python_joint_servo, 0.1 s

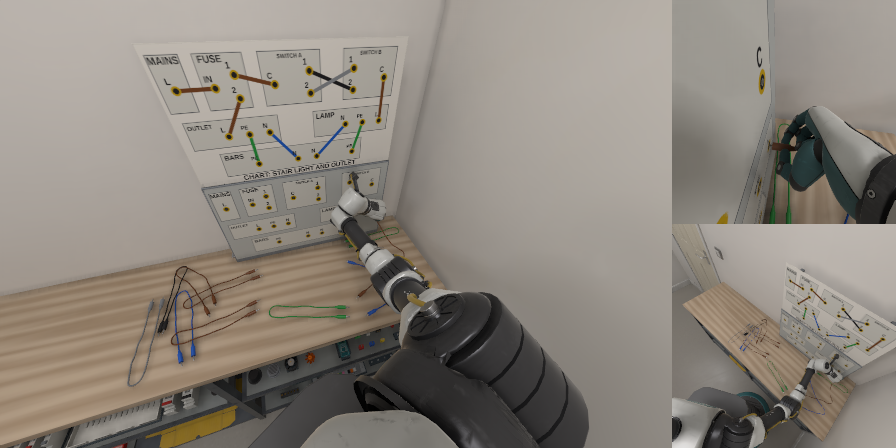R joints 27 32 58 -19 -78 127, 471 -654 151, 43 -32 -84, -60 -80 0, 0, tips 14 35 106, 19 55 108, 7 45 63, -10 43 56, -22 42 51. Torso joints 462. Base. Head -43 43. Camera 50 -63 750, 53 -50 -68, -68 -73 0
arm.servo_j([0.471, 0.557, 1.007, -0.328, -1.358, 2.220])
arm.gripper.move(0.000)
arm.move_thumb(0.014, 0.035, 0.106)
arm.move_index(0.019, 0.055, 0.108)
arm.move_middle(0.007, 0.045, 0.063)
arm.move_ring(-0.010, 0.043, 0.056)
arm.move_little(-0.022, 0.042, 0.051)
torso.move(0.462)
base.move(0.000, 0.000, 0.000)
head.move(-0.753, 0.748)

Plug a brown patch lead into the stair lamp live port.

arm.servo_j([0.495, 0.551, 0.974, -0.341, -1.339, 2.218])
arm.move_thumb(0.020, 0.056, 0.093)
arm.move_index(0.023, 0.035, 0.093)
arm.move_little(-0.021, 0.042, 0.051)
base.move(0.000, 0.000, 0.001)
head.move(-0.755, 0.748)
